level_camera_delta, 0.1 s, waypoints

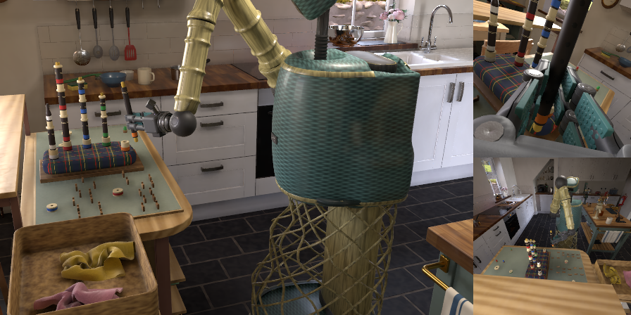R -351 526 1687, -80 15 57, 57 -8 82, 17. Base. Camera 741, 0 36 93, 100 -1 0

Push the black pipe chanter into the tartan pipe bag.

R478507525504509518483 B500500500
